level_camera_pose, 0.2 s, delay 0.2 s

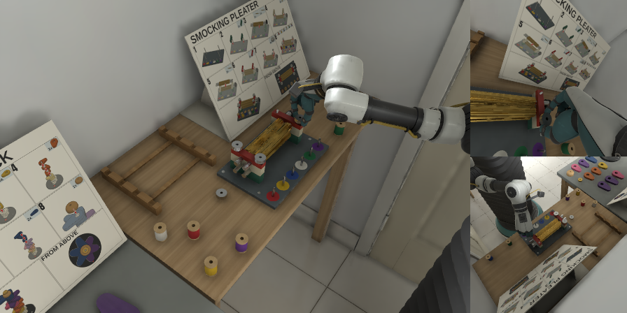R 191 692 831, 0 100 1, -39 -1 92, 11, tips 14 27 125, 17 63 126, 6 44 69, -10 42 62, -22 41 56. Base. Camera 789, 2 71 70, 100 -3 0
R548673458500600501461499592011t500500500i500500500m500500500r500500500l500500500 B500500500

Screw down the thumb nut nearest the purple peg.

R548673458500600501461499592017t503496500i497504500r500500499
